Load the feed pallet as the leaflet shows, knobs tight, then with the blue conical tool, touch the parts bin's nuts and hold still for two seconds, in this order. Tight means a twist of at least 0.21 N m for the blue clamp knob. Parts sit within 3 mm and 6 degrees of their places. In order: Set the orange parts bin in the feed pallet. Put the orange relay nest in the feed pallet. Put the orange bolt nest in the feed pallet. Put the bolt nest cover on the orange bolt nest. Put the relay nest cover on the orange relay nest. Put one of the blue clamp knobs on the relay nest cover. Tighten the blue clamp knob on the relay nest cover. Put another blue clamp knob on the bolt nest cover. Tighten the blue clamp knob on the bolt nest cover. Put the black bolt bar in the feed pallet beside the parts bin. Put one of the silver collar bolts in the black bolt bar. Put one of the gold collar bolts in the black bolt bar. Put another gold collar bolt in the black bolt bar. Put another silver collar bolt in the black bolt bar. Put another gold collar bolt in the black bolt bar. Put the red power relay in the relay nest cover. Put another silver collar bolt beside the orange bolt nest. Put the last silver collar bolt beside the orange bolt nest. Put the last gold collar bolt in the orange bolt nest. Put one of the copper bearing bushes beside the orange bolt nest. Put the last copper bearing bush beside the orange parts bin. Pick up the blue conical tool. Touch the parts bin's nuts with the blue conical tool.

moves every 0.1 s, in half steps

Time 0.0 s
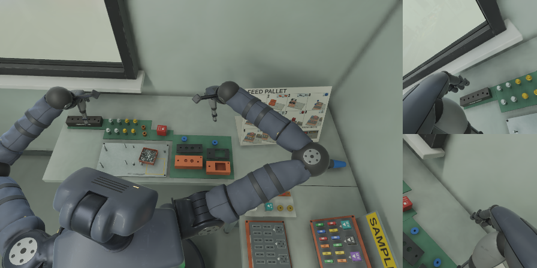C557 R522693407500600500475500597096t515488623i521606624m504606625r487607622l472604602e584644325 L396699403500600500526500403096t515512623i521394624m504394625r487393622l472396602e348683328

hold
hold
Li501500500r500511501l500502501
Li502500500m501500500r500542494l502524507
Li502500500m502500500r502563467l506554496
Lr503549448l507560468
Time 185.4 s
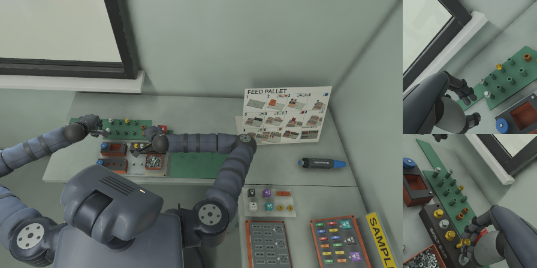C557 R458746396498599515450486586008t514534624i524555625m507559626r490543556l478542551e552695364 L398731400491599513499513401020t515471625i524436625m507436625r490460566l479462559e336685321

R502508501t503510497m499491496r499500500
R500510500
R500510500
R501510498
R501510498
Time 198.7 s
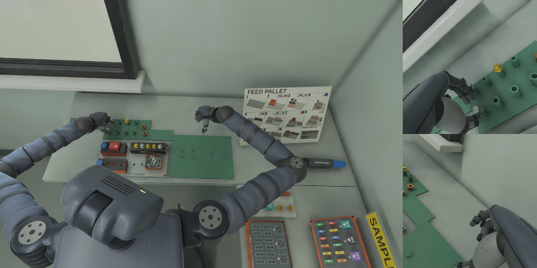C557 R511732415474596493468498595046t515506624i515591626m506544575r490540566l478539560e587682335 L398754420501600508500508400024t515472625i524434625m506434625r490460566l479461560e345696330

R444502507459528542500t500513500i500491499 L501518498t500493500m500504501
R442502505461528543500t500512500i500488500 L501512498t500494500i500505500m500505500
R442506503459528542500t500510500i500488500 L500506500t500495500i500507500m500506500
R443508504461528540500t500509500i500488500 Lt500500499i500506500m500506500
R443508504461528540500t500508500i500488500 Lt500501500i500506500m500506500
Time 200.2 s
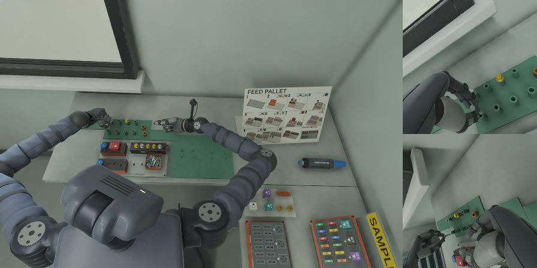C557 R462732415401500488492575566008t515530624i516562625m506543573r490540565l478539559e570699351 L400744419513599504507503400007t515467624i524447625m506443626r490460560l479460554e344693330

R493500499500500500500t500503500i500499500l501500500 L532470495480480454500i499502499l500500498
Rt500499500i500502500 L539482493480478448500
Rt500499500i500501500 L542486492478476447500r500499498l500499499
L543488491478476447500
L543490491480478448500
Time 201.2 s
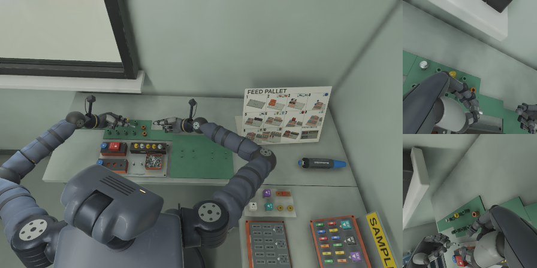C557 R462733415401500488492575566010t515529624i516564625m506543574r490540566l479539559e570699351 L427735414591542497522445420007t515466624i524447625m506443626r490458557l478458551e345703328

L546496487480478448500e504536485
L549496490480478448500
L549498493480478451500
L545500497486484463500
L538500500493490479500t499492498m500508497r500499500
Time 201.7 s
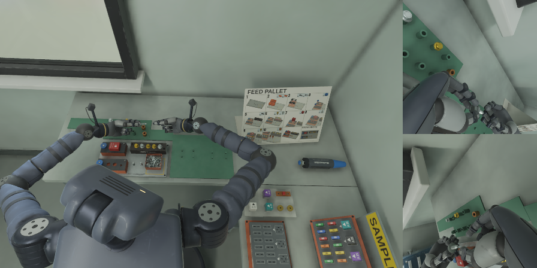C557 R462733415401500488492575566010t515529624i516564625m506543574r490540566l479539559e570699351 L441733412599502511509426434007t515466624i524447625m506443626r490458556l478458551e348713325

L523500500496496492500
hold
hold
hold
Li500501500m500508496
R498498499
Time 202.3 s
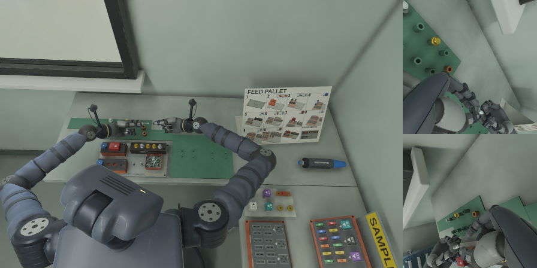C557 R462733415401500488492575566010t515529624i516564625m506543574r490540566l479539559e570699351 L442733412599500512508425435007t515467625i524447625m506443626r490457557l478458551e349714326

R487492494501502488500
R476488491503502480500
R468490492504502485500e481438528 L498498499501500498500
R467500494e477466523
R472504496498500499500e479486517
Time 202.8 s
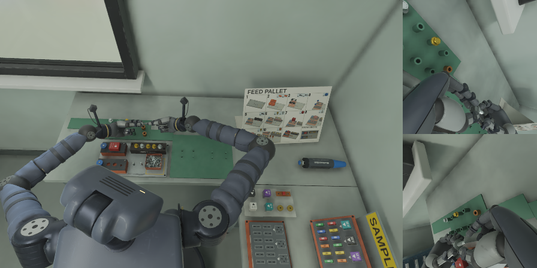C557 R455732413401510490501574567010t515529624i516564625m506543574r490540566l479539559e566688357 L442733412599500512507425434007t515467625i524447625m507443626r490457557l478458551e349714325

R481504498e482490514
R488500499e488494509
R493498499
hold
hold
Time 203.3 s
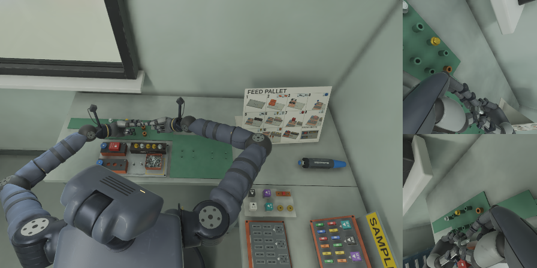C557 R452732413401510490501575567010t515529624i516564625m506543574r490540566l479539559e563686359 L442733412599500512507425434007t515467625i524447625m507443626r490457557l478458551e349714325

R500500500t500504500i500498500
Rt500505500i500497500
hold
Rt500504500i500497500
Rt500504500i500497500
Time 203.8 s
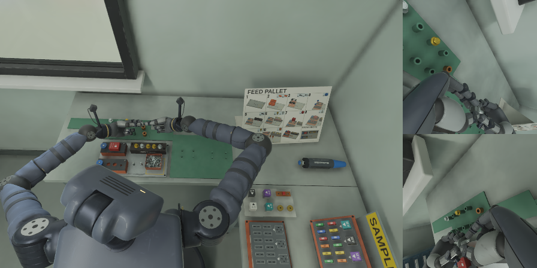C557 R452732413401511490501575567002t515535624i516561625m506543574r490540566l479539559e563686359 L442733412599500512507425434007t515467625i524447625m507443626r490457557l478458551e349714325

Rt500504500i500496500
Rt500504500i500496500
Rt500499500i501496500
Ri501496500
Rt500504499i500498499
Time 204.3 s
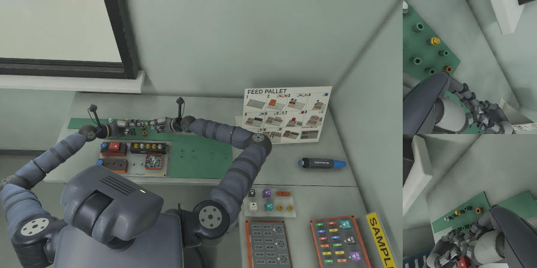C557 R452732413401511489501575567000t515535625i516556626m506543574r490540566l479539559e563686359 L442733412599500512507425434007t515467625i524447625m507443626r490457557l478458551e349714325

Rt501510497i501494497m500500498r500500498l500500499
Rt501513496i502490496m500500497r500500497l500500497
Rm500500497r500500497l501500497
Rm500500497r500500497
Rm500500497r500500497l501501498
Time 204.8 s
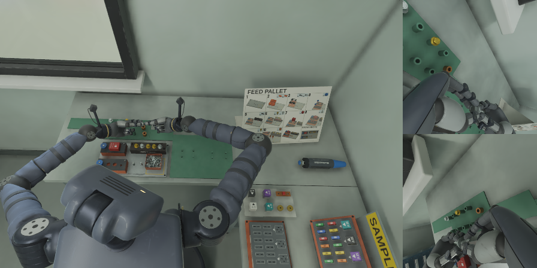C557 R452732413401511489501575567000t516538624i517556625m506544570r490540562l479539556e563686359 L442733413599500512507425434007t514467625i524447625m507442626r490457557l478458551e349714325

Rm500500497r500500497l500500498
Lt501491497m499509495r500499499
Rm500500497r500501497l500500498 Lt500493498m499507496
Lt500498500i500501500m500502499r500501500
Rm500500497r500501498l500501498 Lt500501500i500499500m500499500r500501500
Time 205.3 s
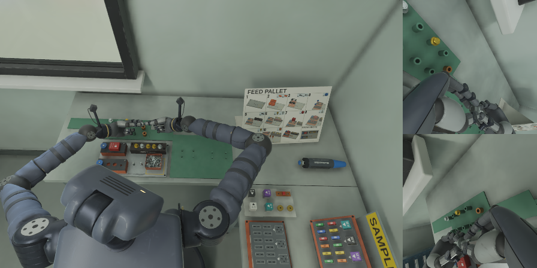C557 R452732413401511489501575567000t515538624i517556625m506544566r490541558l479540553e563686359 L442733413599500512507425434008t514468625i524447625m506442626r490458556l478458551e349714325

L498500499t500502500i500497500m500498500
Rm500501497r500501498l500501499 Lt500503500i500496500m500497500
Lt500504500i500495500m500496500
L500500500t500506500i500490500m500492500r500502503l501502502
Rr499502499l500501499 Lt501503500i500491500m500494499r500501506l500501503
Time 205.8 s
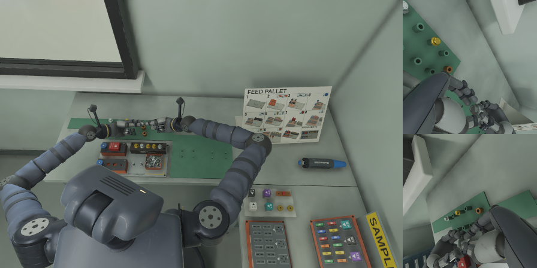C557 R452732413401511490501575567000t515538624i517556625m506545563r490542556l478541551e563686359 L442733412599500512507425434022t514473625i524438625m506435626r490459558l479460553e349714325

Lt501501500m500497499r500501505l500502506
hold
Lt500499500r500500502l500500503
Lr500500502l501500502
R501500498 L496500499r500500502
R511498489504498498500 L476500499501502506500r500500502
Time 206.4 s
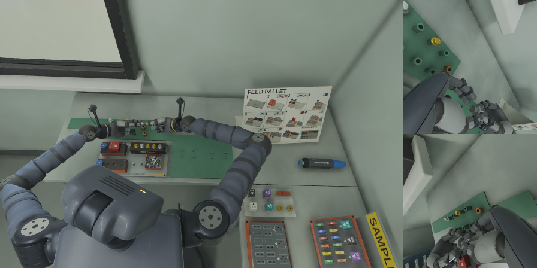C557 R452732413401510489501575567000t515538624i517556625m506545563r490543556l478542551e563686359 L442733412599500512507425434024t515473625i524434625m506433625r490460564l479461559e348714325

R517496478511492493500 L452500503503504512500r500500502l500500501
R496494466524482483500 L442496513508508529500
R466494456538474474500 L441496520513514546500
R450496453545470469500 L441498530515518555500
R449496452545468469500 L444500535514518557500e504448531
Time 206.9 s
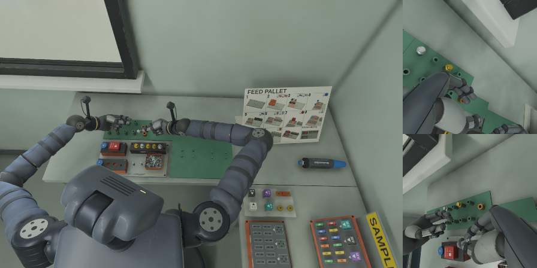C557 R448732403408533477499554584000t515538624i517556625m506545563r490543556l478542551e561679361 L427734416595531503523436426024t515473625i524434625m506433625r490460566l478461560e346706327

R449494452545468469500t503510497 L449498536514518557500e510448536
R450496450546468467500 L452498536515516558500
R451496449546468467500 L452500536515516558500
R448496449545468469500 L450500534515518558500
R447498448545468469500e433468524 L451500533514518557500
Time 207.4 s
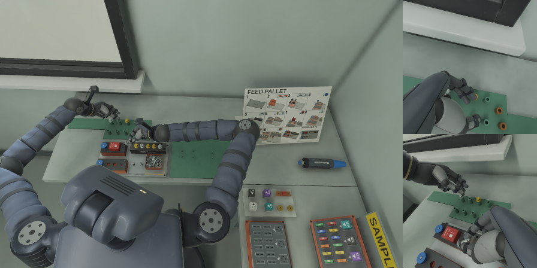C557 R435733389432569475481517597000t516538624i517556625m506545563r490543556l478542551e549675367 L411735426565576497537465414024t515473625i524434625m506433625r490460566l478461560e349694335

R448498446545468469500 L453502534514516557500
R449498445545468469500 L457510532515516558500
R449500445545468469500 L459520529517518556500
R451506446545468469500e400458508 L474536520515518555500e516492518
R453518450545470469500e396462500 L490550510515516552500e520498513
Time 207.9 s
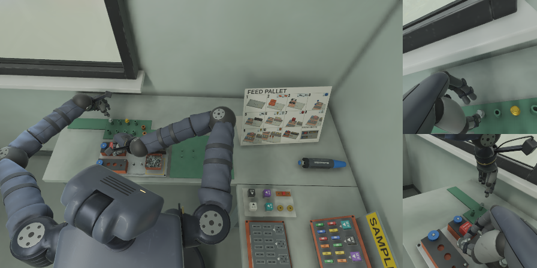C557 R422734375463593494452487587000t516538624i517556625m506545563r490543556l478542551e526664371 L398741435517599503531498405024t515473625i524434625m506433625r490460566l478461560e355689341

R466538463545470469500e409488499 L500550503512510537500
R482552478541472471500e436528503 L503540500507506521500
R492552491526480480500e471556508 L504524498
R500542497512490491500e497558508 L503508500500500503500
R501524498e502534504
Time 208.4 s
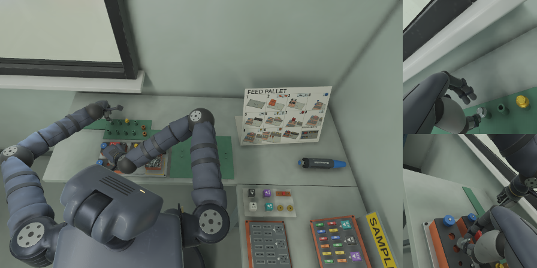C557 R417746370483597517431476569000t516538624i517556625m506545563r490543556l478542551e511671372 L397750435498600508525509404024t515473625i524434625m506433625r490460566l478461560e357691343

Re502512501
L500500497
R500500500500500500500
hold
hold
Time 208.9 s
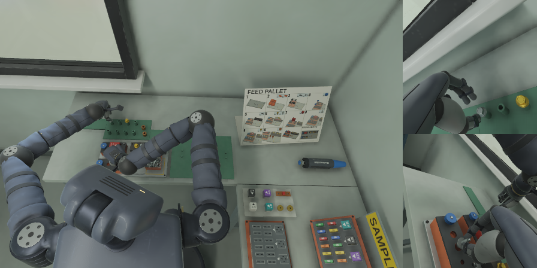C557 R417747370483597517431476568000t516538624i517556625m506545563r490543556l478542551e511673373 L398750435498600508526509404024t515473625i524434625m506433625r490460566l478461560e357691343

hold
hold
hold
R503502500503500502500
R504506501506500502500
R504508501
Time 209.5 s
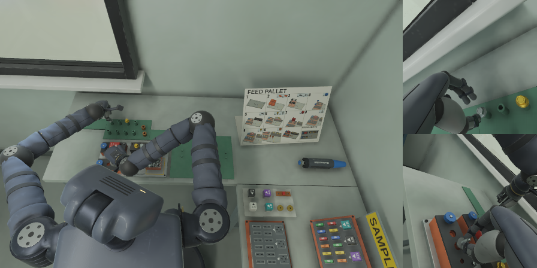C557 R418748371482596519432473568000t516538624i517556625m506545563r490543556l478542551e512674373 L398750435498600508526509404024t515473625i524434625m506433625r490460566l478461560e357691343

R503506500502500501500
R501504498
R502502497498500499500
R500502500493500492500
R496502505487500487500
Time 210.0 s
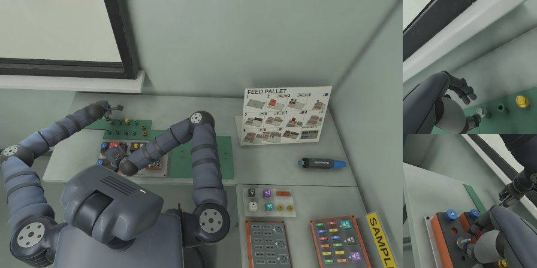C557 R418749371485597516431478569000t516538624i517556625m506545563r490543556l478542551e512674373 L398750435498600508526509404024t515473625i524434625m506433625r490460566l478461560e357691343

R491504508480500480500
R490504510477500477500
R492500507486500486500
hold
hold
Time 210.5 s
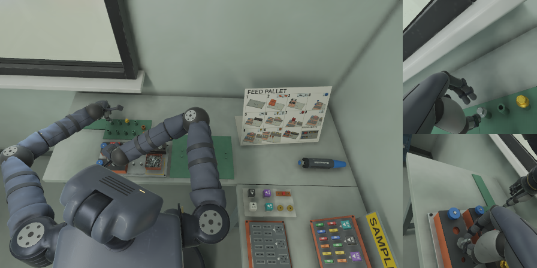C557 R417750372497600504429495570000t516538624i517556625m506545563r490543556l478542551e507668371 L397750435498600508526509404024t515473625i524434625m506433625r490460566l478461560e357691343

hold
Rt501508497i500493497 L500510500
R500502500t500503499i500498499 L500520500
Rt500499500i500501500 L502524501
R500498500t500498500i500502500e498492499 L502524501t500495500i500504500m500504500
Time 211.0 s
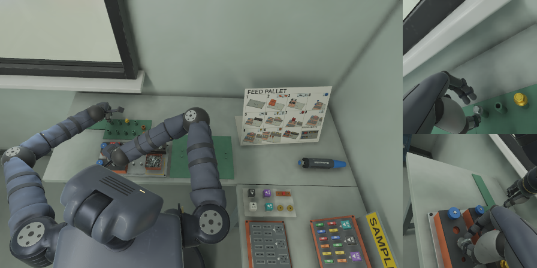C557 R417750372497600504429495570000t516537624i517557625m506545563r490543556l478542551e507668372 L398754435498600508526509404024t515473625i524434625m506433625r490460566l478461560e358693343

R503476502499502502500t500497500i500503500e507478498 L501518498t500494500i500505500m500505500
R509454505495504503500t501500500i501500500e522468497 L501510498t500494500i500505500m500505500
R525450520482516514500t500495500i500504500m500500502r500499501l500499501e557480502 L500504500t500494500i500505500m500505500
R541460535467526525500t500494500i499505500r500499502 L500504500t500495500i500505500m500505500
R555478546461532530500t499494500m500499507r500498506l501498505 Lt500500499i500505500m500505500
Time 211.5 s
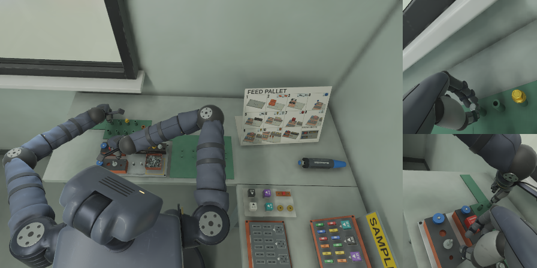C557 R423739377483598488441499581008t516531624i516563625m506545565r490542557l478541552e519664372 L397756435498600509526509404010t515466625i524441626m506441626r490460566l478461560e358694343

R562490551460532532500i498503500m500499504r500499504l501499503 Lt500496498i499502499m500501499
R562494551460532532500m500499506r500499507l501499506e604534488 Lt501491497i499502499m500503498r500500499l500500499
R560494550461532530500m500500505e593528482 Lt502486496i499503498m500504497r500500497l501500497
R558496549461532530500m500500505r500499503e587530477 Lt502485496i499505498m499505497
R560498550462534532500r500500502l500500502e579530473 L500496500t502487496m499507497r500500497l501499497
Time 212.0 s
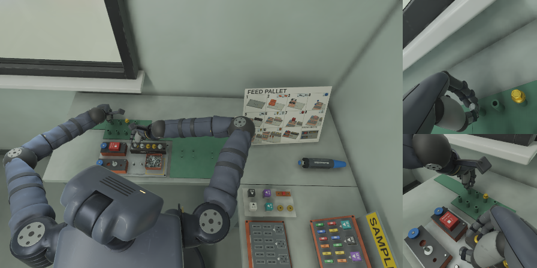C557 R439737389448578466466518592010t515529624i515565625m507543573r490540565l479539559e546673368 L398756435498600508526509404008t515464624i524441625m506440625r490460563l479461557e358694343

R561496548462534532500r500500501 L502476501r500500497
R560496547460532532500 L502454501500500497500t502489497l500500498
R559498544460532532500 L509440495495496483500r500500497l500500498
R559498544461532530500 L518438486490490467500
R559498544461532530500 L529452479487484452500r500499497l500499498
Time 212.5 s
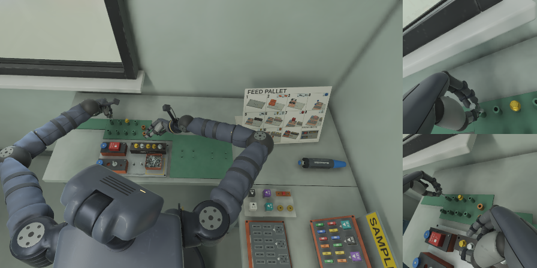C557 R454735402417543464486545588010t515529624i515565625m507543574r490540566l478539560e564683359 L401743433515599504532499405008t515464624i524441625m506441625r490460559l479460554e356690342

R558498543462532532500 L539472473486482443500e481502485
R556498542462532532500 L545484469483482441500
R553498539460532532500 L546486467484482439500t501488496r499499499l500499498
R533498536461532530500 L547490466484482439500
R506498528466528527500 L549490467484482439500
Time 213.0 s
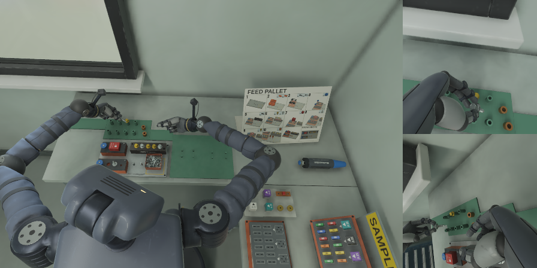C557 R466733413402506484493571570010t515529624i515565625m507543574r490540566l478539560e572695350 L416738424566575498537464414008t515464624i524441625m506441626r490458557l478458551e350695336

R482498514479516517500 L549492467484482439500i499506498r500499499
R470498502493506505500 L548494464484482439500e482536468
R478500498 L548492464484482439500e485536468
L553492465484482439500e491542470
R501500498 L558496469483482441500
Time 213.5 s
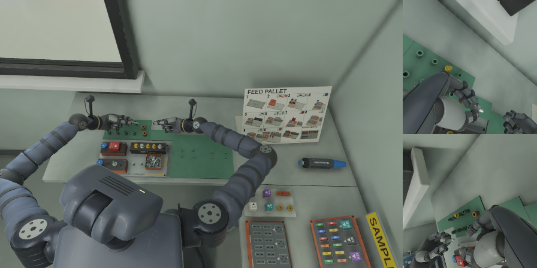C557 R462733415401500488493575566010t515529624i515565625m507543574r490540566l478539560e570696352 L432734415596527504521434428008t515464624i524441625m506441626r490457556l478458551e346705328

L558498475485482445500
L552498485489488459500
L542500495494494475500t500489497
L524500499499496489500
R500500500
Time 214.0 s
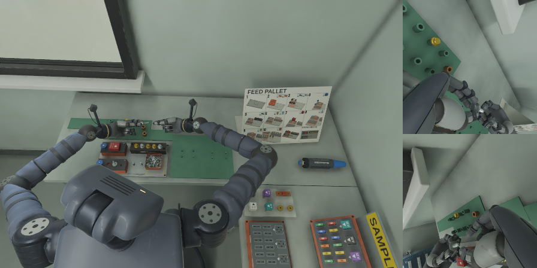C557 R462733415401500488493575566010t515529624i515565625m507543574r490540566l478539560e570696352 L442733412599500512508425434008t515464625i524441625m506441626r490457556l478458551e349714325

L500500500
hold
hold
hold
R484494498501502488500
R471488498503502480500e470410538
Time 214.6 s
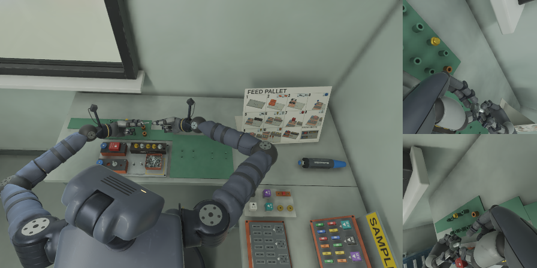C557 R460732414401506489497575566010t515529624i515565625m507543574r490540566l478539560e569692354 L443733413599500512508425434008t515464625i524441625m506441626r490457556l478458551e349714325

R467490497502502484500e466426534
R467500497e473460522
R472504496e478484515
R481502498e484492510
R488500499e489492507
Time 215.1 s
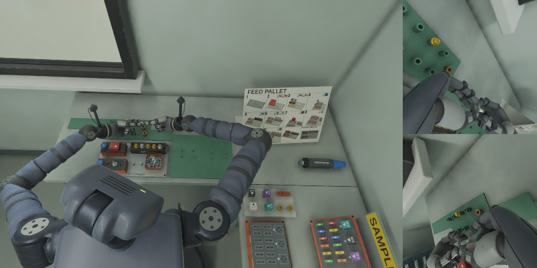C557 R452732414401511490501574567010t515529624i515565625m507543574r490540566l478539560e562681360 L442733413599500512508425434008t515464625i524441625m506441626r490457556l478458551e349714325

R493502499e489492507
R496500499
hold
hold
Rt500504500i501497500
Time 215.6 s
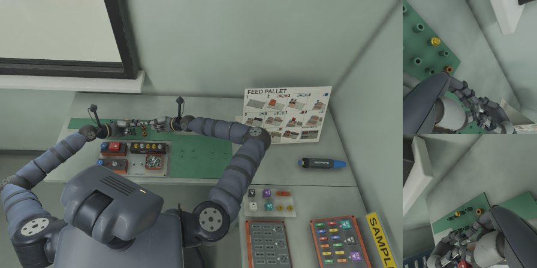C557 R452732414401511490501575567010t515529624i515565625m507543574r490540566l478539560e561680361 L442733413599500512508425434008t515464625i524441625m506441626r490457556l478458551e349714325

Ri501496500
Rt500504500i500496500 Lt501489496m500508496
Rt500504500i500496500
Rt500504500i500496500
Rt500504500i501496500
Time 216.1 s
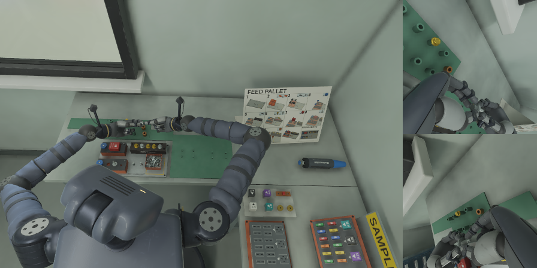C557 R452732414401511490501575567000t515536624i516558625m507543574r490540566l478539560e561680361 L442733413599500512508425434008t515464624i524441625m506441626r490457556l478458551e349714325

Rt499504500i500496500
Rt499504500i500496500
Rt500502499i500498499
Rt501506497i501494497m500500498r500500498l501500498
Rt502511496i502490496m500500497r500500497
Rm500500497r500500497l501500497
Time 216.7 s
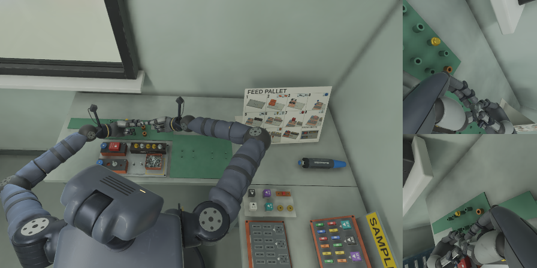C557 R452732414401511490501575567000t515538624i516556625m507544572r490540564l479539558e561680361 L442733412599500512508425434008t515464624i524441625m506441626r490457556l478458551e349714325

Rt501510497m500500497r500500497
Rm500500497r500500497l501500497
Rm500500497r500500497
Rm500500497r500500497l500500498
Rm500500497r500501497l500500498
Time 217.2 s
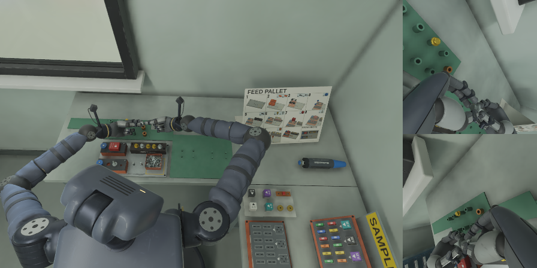C557 R452732414401511490501575567000t515538624i517556625m507544568r490540560l479539554e561680361 L442733413599500512508425434008t515464624i524441625m506441626r490457556l478458551e349714325

hold
Rm500500497r500501498l500501498 Lt502490497
hold
R500500497
Rm500501498r500501499l500501499
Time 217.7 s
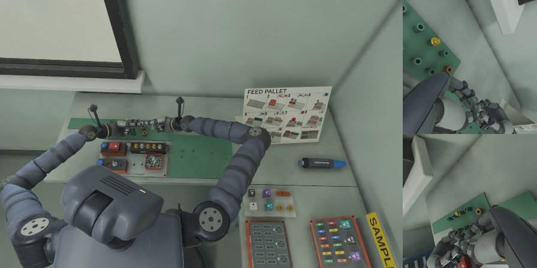C557 R452732414401511490502574567000t515538624i517556625m507544564r490541557l478540552e561679361 L442733413599500512508425434008t515464624i524441625m506441625r490457556l478458551e349714325

hold
hold
Rr499501499l500501500 Lt500495499i499503499m500504498
Lt500499500i500501500m500500501
Lt500501500i500498500m500498500
Lt500502500i500497500m500497500
